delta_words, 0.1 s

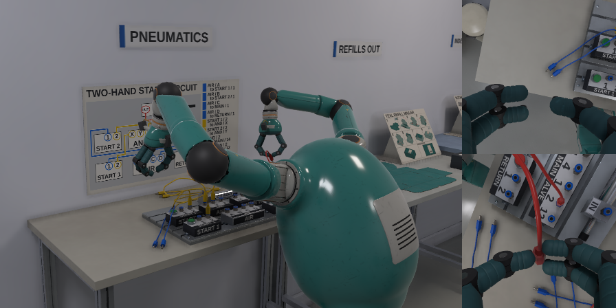R 164 464 1878, 4 97 -24, -93 12 35, 6, tips 0 -13 130, 12 11 131, -12 11 131. L -213 388 1355, -21 96 19, 66 0 75, 21, tips 0 20 130, 12 -19 131, -12 -18 130. Base. Camera 1489, 0 24 97, 100 -2 0

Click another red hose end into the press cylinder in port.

R left 42 up 12 near 10 tipnear 13 ccw 3 tipleft 4 close 6t500513490i500489494m500489494 L right 0 open 1t500500500i500500500m500501500
